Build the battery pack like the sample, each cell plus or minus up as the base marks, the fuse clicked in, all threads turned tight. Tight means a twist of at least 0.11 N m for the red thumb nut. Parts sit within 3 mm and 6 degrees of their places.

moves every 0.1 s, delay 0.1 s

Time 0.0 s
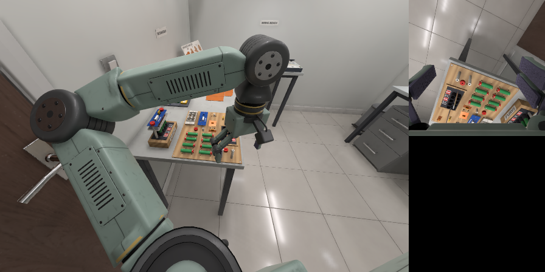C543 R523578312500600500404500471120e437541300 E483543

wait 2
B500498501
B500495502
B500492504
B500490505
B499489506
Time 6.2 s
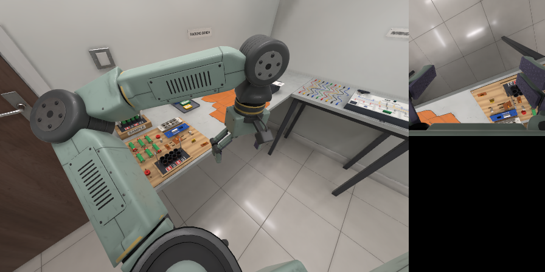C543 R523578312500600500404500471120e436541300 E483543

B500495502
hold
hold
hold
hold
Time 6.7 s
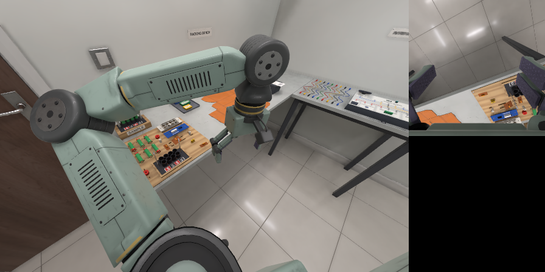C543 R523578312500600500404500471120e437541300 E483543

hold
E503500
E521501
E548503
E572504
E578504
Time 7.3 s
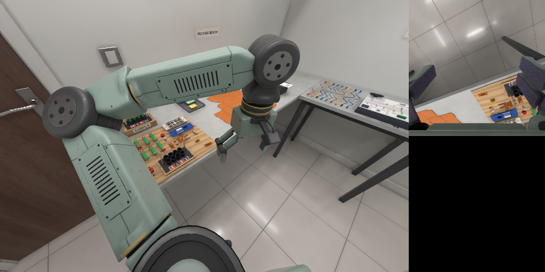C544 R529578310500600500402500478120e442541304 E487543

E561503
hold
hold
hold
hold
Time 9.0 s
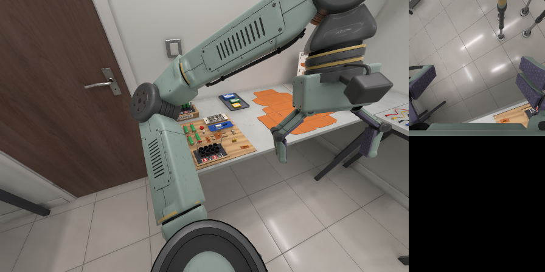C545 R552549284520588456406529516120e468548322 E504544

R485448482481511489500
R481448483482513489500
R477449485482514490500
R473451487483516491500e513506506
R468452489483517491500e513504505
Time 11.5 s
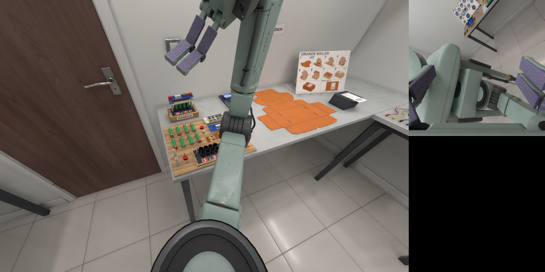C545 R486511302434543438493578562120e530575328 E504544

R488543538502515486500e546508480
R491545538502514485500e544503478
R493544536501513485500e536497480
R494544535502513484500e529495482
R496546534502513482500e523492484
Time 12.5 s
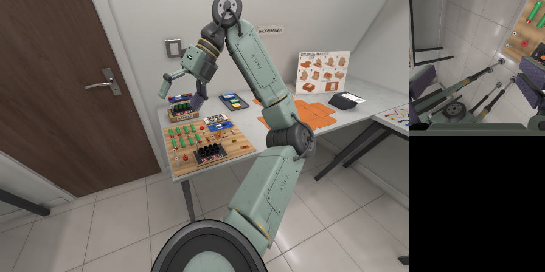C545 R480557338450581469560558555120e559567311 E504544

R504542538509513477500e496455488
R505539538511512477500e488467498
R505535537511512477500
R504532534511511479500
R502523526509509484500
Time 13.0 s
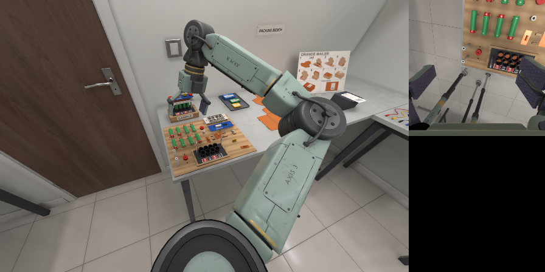C545 R482579358482598489587521544120e556549307 E504544

R501515517506506489500
R500507509504503494500
R499503505
R499501502
hold
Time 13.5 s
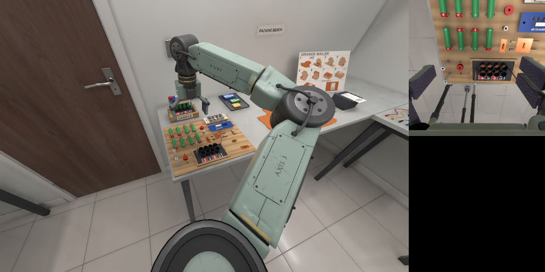C545 R483586366500600499593501536120e551545310 E504544

hold
hold
R500496500
R499495501500500499460
R497506504500500499460
R496522507500501500460
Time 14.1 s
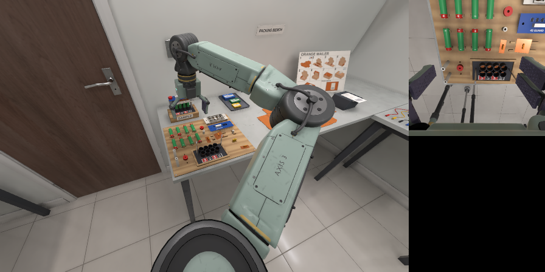C545 R483585366500600500593500536119e550544310 E504544

R495539510500501500460
R493548512501500500460
R492550512501500500460
R493546512500500500460
R495534509500500500460
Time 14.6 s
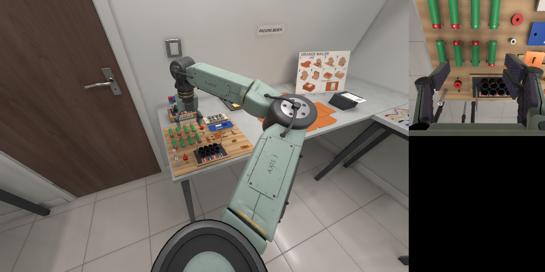C545 R480605372500600500593500536080e549553314 E504544

R497522506501500500460
R499511502501500500460
R499506501
hold
hold
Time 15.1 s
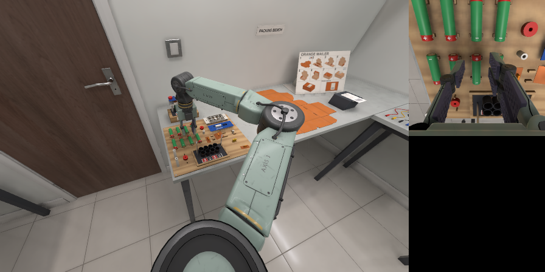C545 R478617375501600500593499536030e548558317 E504544

hold
hold
R500507500
R500514500
R500517500
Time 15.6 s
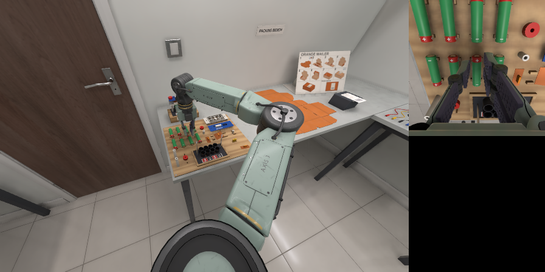C545 R478618375501600500593499536022e548559317 E504544

R500513500500500501500
R500509500
R501505500
hold
R500500500500500500488
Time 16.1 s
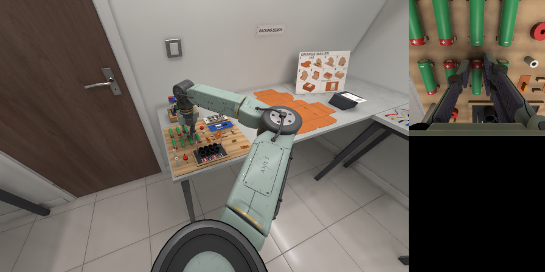C545 R478624375500600500593500536022e549562317 E504544

hold
hold
hold
hold
hold
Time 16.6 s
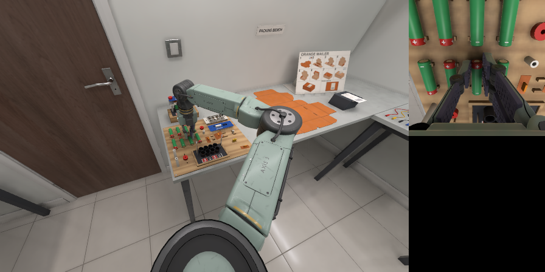C545 R478624375500600500593500536018e549562317 E504544

R500499500
R500492500
R501484499501499501500
R503477495506496506500
R506474491512493512500
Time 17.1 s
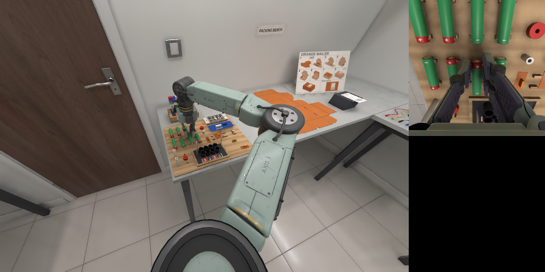C545 R479618374496600504592502538017e552560315 E504544

R509476488515490517500
R510481487516489518500
R510484486517489519500e545534456
R509485486518489519500
R510485486518489519500
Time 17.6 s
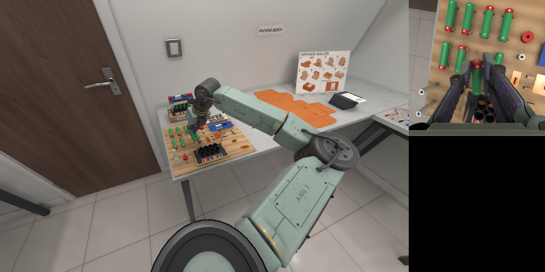C545 R483608367466590527582515556017e571568298 E504544

R511486485517489519500
R512486485518489519500
R512486486518489519500
R511488486517489518500
R512489486517489518500
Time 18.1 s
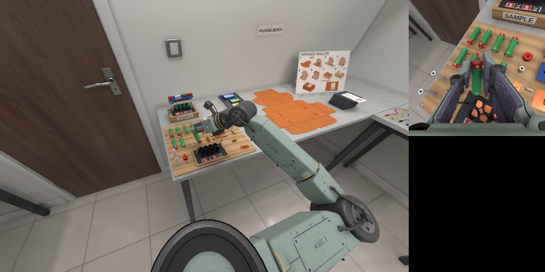C545 R490600359429556543561517578017e584603268 E504544

R512491486518489519500
R512493487518489519500
R512498487518489518500
R512504487518489518500
R510514489515490515500
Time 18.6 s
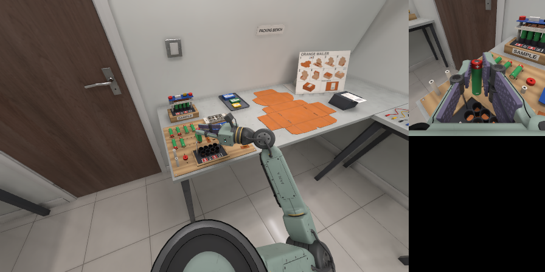C545 R496597352410518540542508591017e574631255 E504544

R506522492511492511500
R502522496506495505500
R501519499
R500512500
R500506500
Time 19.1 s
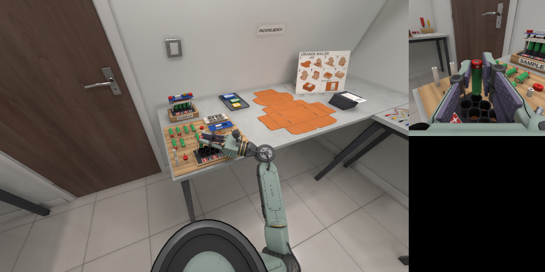C545 R498606350405500533533500595017e557649250 E504544

R500503500
hold
hold
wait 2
R499502500500500501500
R499504500
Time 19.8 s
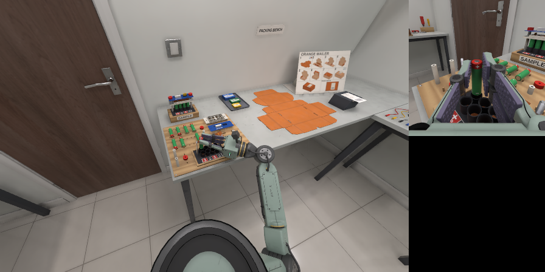C545 R498607350405500533533500595017e557649250 E504544

R500505500
R500506500
R500506500
R500505500
R500505500
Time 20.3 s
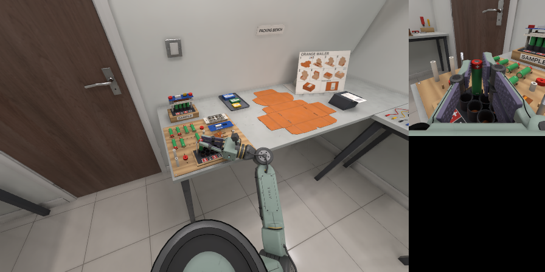C545 R498610350405499533533500595017e555651249 E504544

R500505500
R500505500
R500505500
R500506500
R500505500
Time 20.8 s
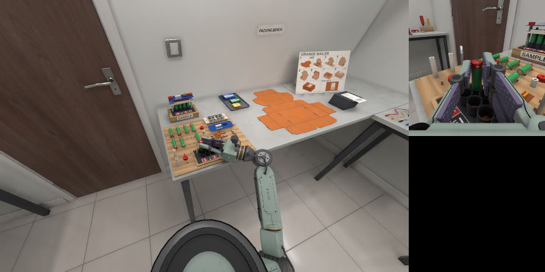C545 R498613350405499533533500595017e554652248 E504544

R500504499
hold
R500501500
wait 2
R500500500500500500510
R500500500500500500504
hold
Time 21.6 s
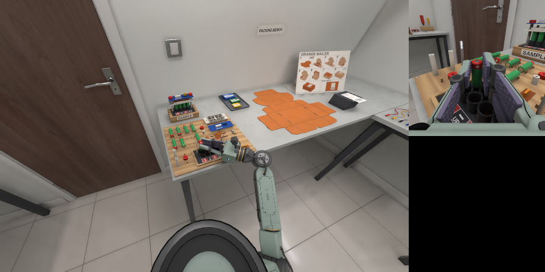C545 R498614349405499532532500595017e553653248 E504544

hold
hold
hold
R501496500
R503488499
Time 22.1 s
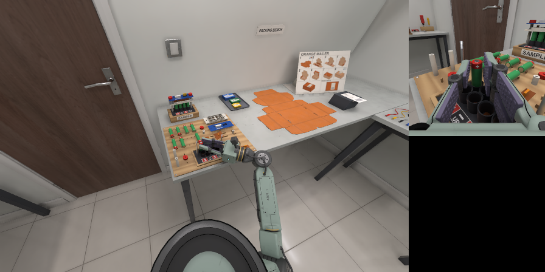C545 R498614349405499533533500595022e553652248 E504544

R503478499499501499500
R501467500
R497466502496503495500
R491477505490506490500
R487489508486509486500
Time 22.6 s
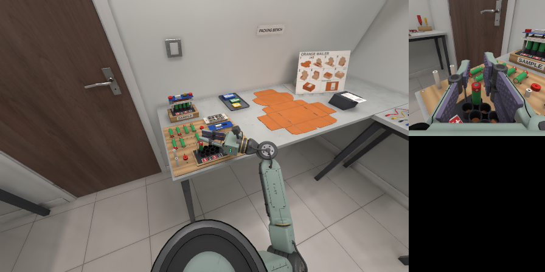C545 R497600350407510536537504593022e565641252 E504544

R486499509484510484500
R485505510483511483500
R484508511482512482500
R483510512481512481500
R482511512481511481500
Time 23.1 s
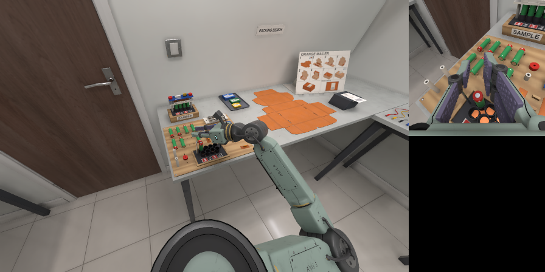C545 R490602355423547543555516582022e580618260 E504544

R482511512481512481500
R482512513481512481500
R481512513481512480500
R481512513481512480500
R481512514481512480500
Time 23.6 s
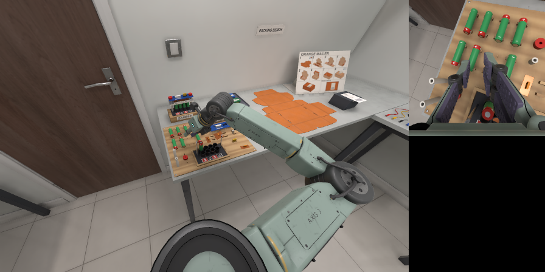C545 R480608362455583533577517562022e580581286 E504544

R481513514481512481500
R482512513482511482500
R483512513484510482500
R486510511487509485500
R490507507491506490500
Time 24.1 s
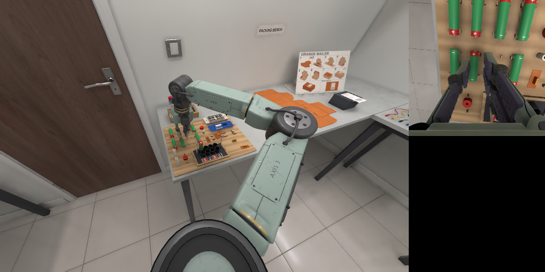C545 R470615370494600506592503539022e549559316 E504544

R495504504494503494500
R497502502497502497500
R499501501499501498500
hold
hold
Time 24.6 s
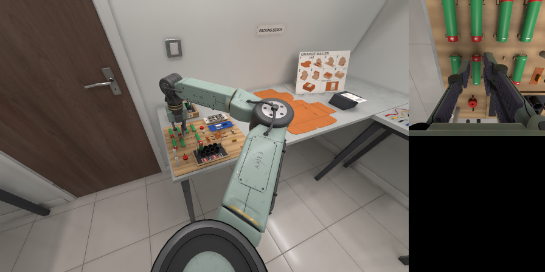C545 R468616371501600500593500535022e543558320 E504544

R500500500
hold
R500504500
R500511500
R500516500500499501500
R500515500
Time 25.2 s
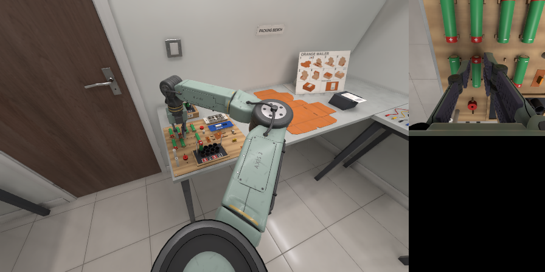C545 R468619371500600500593500536022e543559320 E504544

R500511500
R499506500
R499503500
R500502500
R501501500500500500488
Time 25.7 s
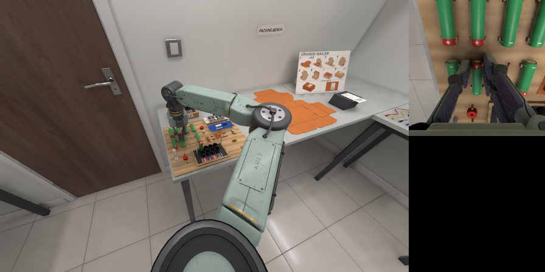C545 R468624371500600500593500536022e543561321 E504544

hold
hold
hold
hold
hold
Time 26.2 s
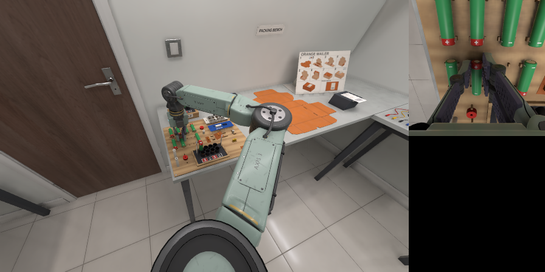C545 R468624371500600500593500536018e543561320 E504544

R500496500
R500488500
R501475499502500501500e504492496
R503462496505498504500
R508458492510495509500
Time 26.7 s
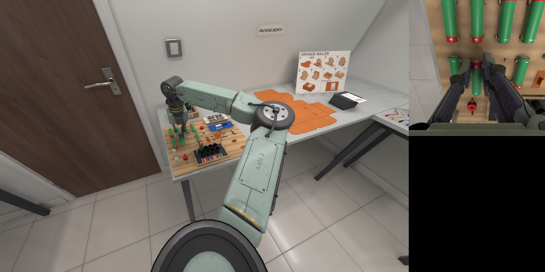C545 R468617370498600502593501537017e544560320 E504544

R513461488515493513500
R516467486518492516500
R517474485519491517500
R518479484519491518500
R519480484520491518500
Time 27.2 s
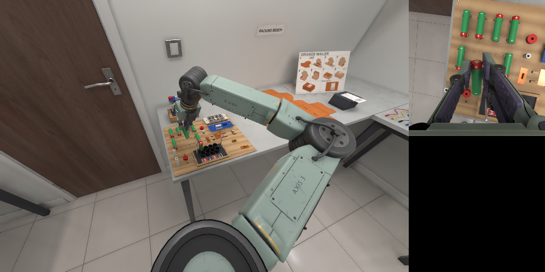C545 R476599364471591530585511551017e566560302 E504544

R519481484520490518500
R519482483520490518500
R519483483520491518500
R519484483521491518500
R519486484520490518500
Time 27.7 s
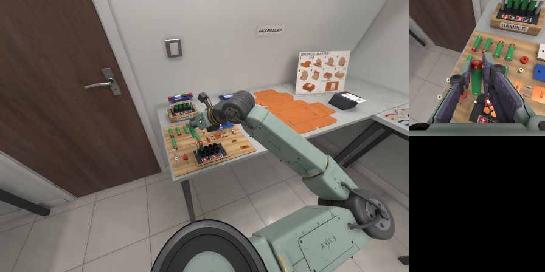C545 R487588354436556552569513571017e586595268 E504544

R520488484520490518500
R520492484520490518500e471583464
R519498484521490518500e457584469
R518510486519491516500e448578474
R514525489514493512500e445564478
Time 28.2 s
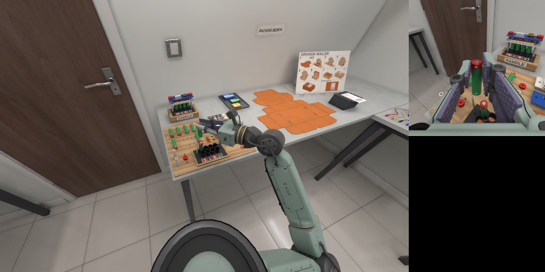C545 R498585345416511552553504585017e569638248 E504544

R509538493509495508500e446551481
R502545497504497503500e455535485
R499543499500498500500
R499532500
R500519501
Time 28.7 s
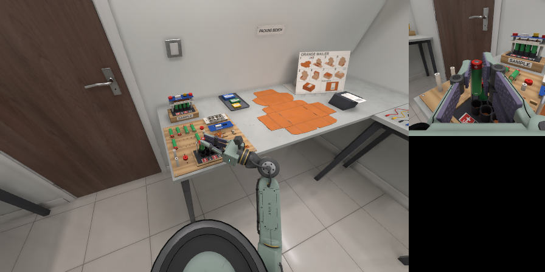C545 R500603343413499549549500587017e548656240 E504544

R499510500
R499504500
hold
hold
hold
R500501500
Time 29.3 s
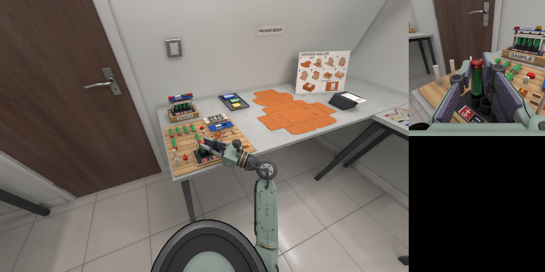C545 R500607343413500549549500587017e545658239 E504544

R500503500
R500504500
R500505500
R500505500
R500506500
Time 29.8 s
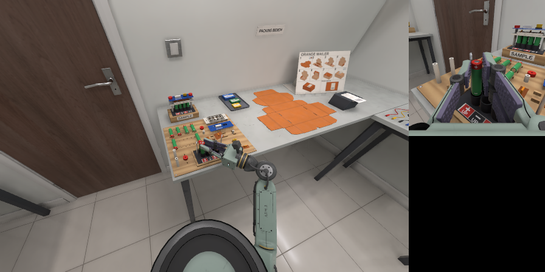C545 R500609343413500549549500587017e544658239 E504544

R500506500
R501505500
R500505500
R500505500
R500505500
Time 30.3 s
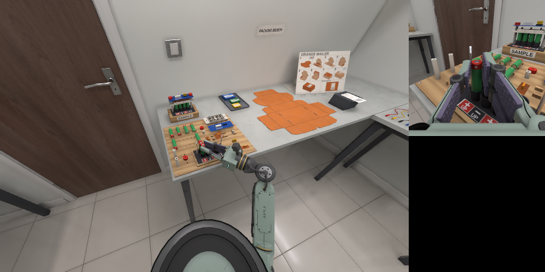C545 R500612343413500549549500587017e542660238 E504544

R500505499
R500505499
R500504500
hold
R500501500
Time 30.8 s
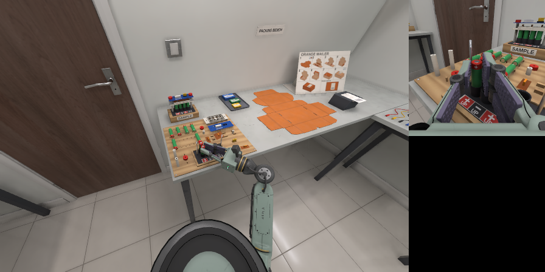C545 R500614343413500549549500587017e540661237 E504544

hold
hold
R500501500500500500510
R500501500500500500504
hold
hold
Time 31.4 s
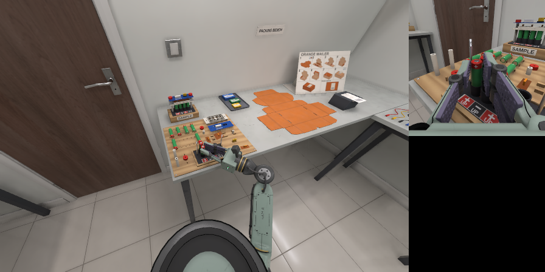C545 R500615343413500549549500587023e539661237 E504544

R501495500
R503488499
R503478498
R502467499499500499500
R499466504495502496500
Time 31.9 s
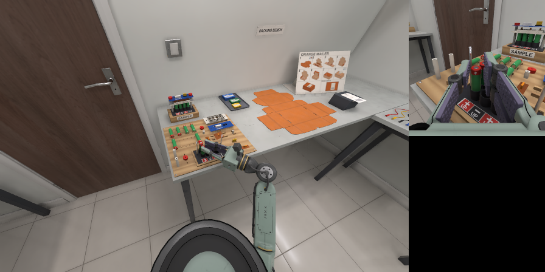C545 R501610343413500549549500587022e543659238 E504544

R497476510490505492500
R495487514485507488500
R494496517482508485500
R493503519481509483500
R493507519481510483500
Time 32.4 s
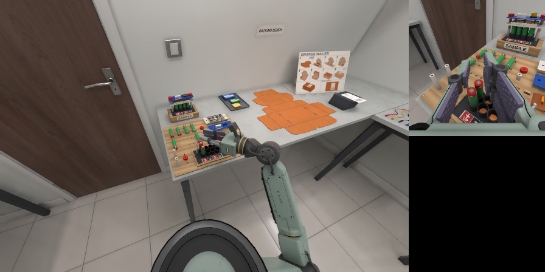C545 R499599348419526553556509582022e569637247 E504544

R493509520480510483500
R493509521479510482500
R493510522479510482500
R493510521480510482500
R492510521480510482500
